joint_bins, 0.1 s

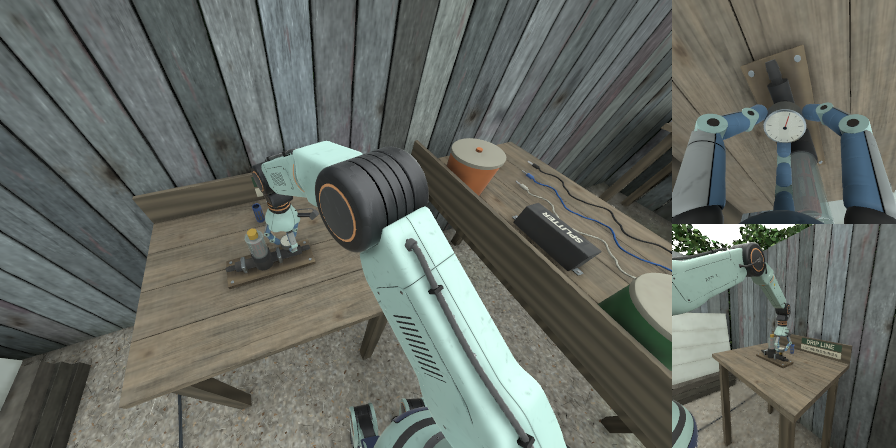R joints -30 44 72 -4 57 -115, 517 306 97, -1 1 -100, -83 55 1, 45, tips 0 -30 147, 28 17 147, -26 15 147. Torso joints 273. Base. Camera 50 202 700, 65 -7 -76, -10 -99 0

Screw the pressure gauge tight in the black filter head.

128 129 127 126 129 166 50 128 131 127 123 125 126 133 126 126 128 128 128 128
